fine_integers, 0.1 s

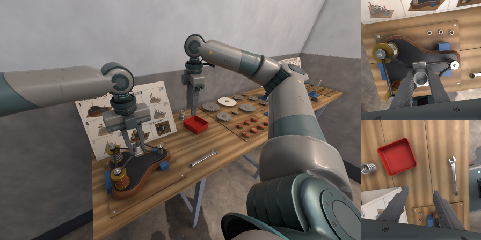R 506 -424 185, 0 0 -100, -91 41 0, 58. L 486 -138 127, -1 0 -100, -14 -99 1, 30. Base. Head -38 35. Camera 125 -58 488, 64 -51 -57, -62 -79 0
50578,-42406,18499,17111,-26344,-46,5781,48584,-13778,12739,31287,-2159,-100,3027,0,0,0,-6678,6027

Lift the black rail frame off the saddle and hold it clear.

50518,-42418,18507,17113,-26346,-52,5781,48595,-13678,14742,31341,-2161,-55,0,-4,-9,3,-6667,6027
